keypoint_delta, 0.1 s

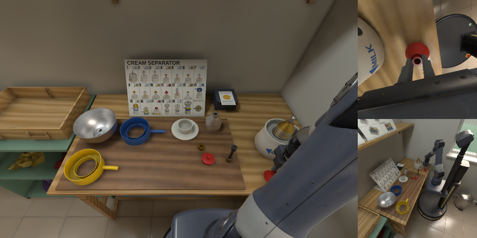R 388 628 278, -1 100 0, 2 0 -100, 23. Base. Head 0 48. Camera 680, 0 74 67, 100 0 0

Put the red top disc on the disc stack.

R500466500500500493500500508 E500500
